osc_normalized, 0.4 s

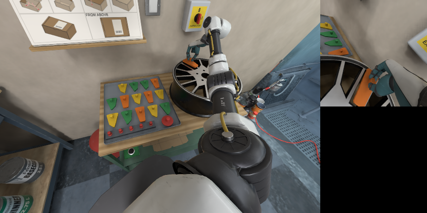R 486 -677 1002, 0 -1 -100, 100 5 0, 9, tips 15 35 124, 24 59 125, 6 59 125, -10 40 61, -20 39 55. Base. Head -40 49. Camera 93 -56 1371, 44 -42 -80, -63 -77 5

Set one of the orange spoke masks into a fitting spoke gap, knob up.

[-0.027, 0.013, -0.025, 0.006, 0.007, -0.016, 1.00, 0.000, 0.000, 0.000, 0.000, 0.000, 0.000, 0.000, 0.000, 0.000, 0.000, 0.000, 0.000, 0.000, 0.000, 0.000, 0.000, 0.000, 0.000, 0.000, 0.000]
